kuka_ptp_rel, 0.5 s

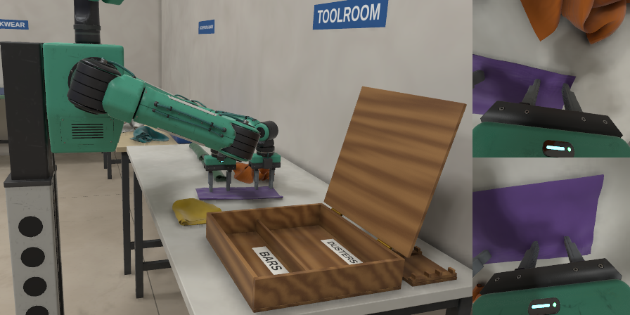R joints 69 4 -94 88 69 -84 -2, 490 111 865, 1 0 -100, -100 3 -1, 53. L joints 64 22 -75 76 65 -87 -41, 661 107 867, 1 -1 -100, 100 -3 1, 46. Torso joints 704. Base. Camera 95 -1423 1378, 28 93 -24, 96 -27 4

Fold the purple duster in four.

R: PTP_REL {A1 0.10, A2 -0.27, A3 -0.08, A4 0.41, A5 -0.19, A6 -0.32, A7 0.68}
L: PTP_REL {A1 -0.08, A2 0.71, A3 0.11, A4 1.29, A5 -0.02, A6 -0.07, A7 0.49}
SET_base({forward -35.8, left 19.6, turn_left -0.07})
